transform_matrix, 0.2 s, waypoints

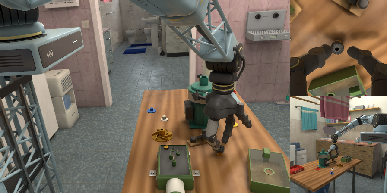R 659 -38 55, 2 1 -100, 70 71 3, 28, tips 0 -24 176, 30 127 155, 0 27 179, -30 126 156. Base. Camera 486 -658 488, -8 92 -39, 100 6 -7
matrix: -0.711 0.703 0.022 0.659 0.703 0.711 0.013 -0.038 -0.007 0.025 -1.000 0.055; gripper: 0.028; thumb: 0.000 -0.024 0.176; index: 0.030 0.127 0.155; middle: 0.000 0.027 0.179; ring: -0.030 0.126 0.156
base: 0.000 0.000 0.000

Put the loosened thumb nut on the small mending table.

matrix: -0.551 0.835 0.021 0.657 0.835 0.550 0.012 -0.020 -0.002 0.024 -1.000 0.104; gripper: 0.043; thumb: 0.000 -0.033 0.176; index: 0.030 0.126 0.156; middle: 0.000 0.033 0.178; ring: -0.030 0.125 0.157
